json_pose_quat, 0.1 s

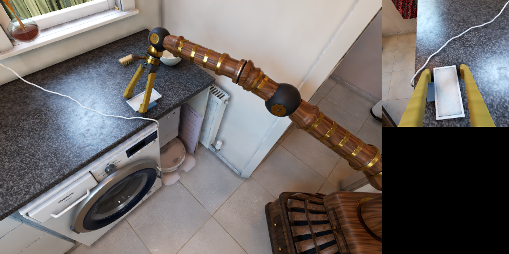R 1218 -450 917, 37 37 -86, 71 -71 0, 106. Camera 1001 256 1712, -6 -59 -81, -100 -2 9
{"arm": {"position": [1.218, -0.450, 0.917], "rotation": [0.103, -0.890, -0.369, -0.248], "gripper": 0.106}}

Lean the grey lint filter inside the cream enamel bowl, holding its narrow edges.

{"arm": {"gripper": 0.076}}
